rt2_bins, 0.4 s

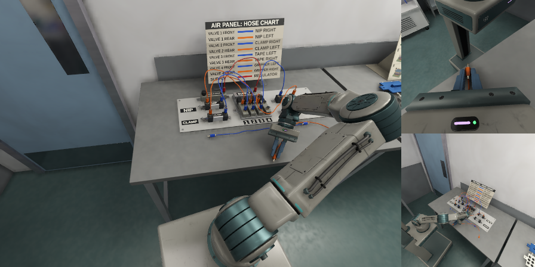R 300 -300 20, -58 51 -64, 67 74 -1, 13. Base. Camera -2 126 656, 61 -19 -77, -30 -96 0

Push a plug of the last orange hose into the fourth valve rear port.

0 146 120 187 92 87 151 254 128 128 128
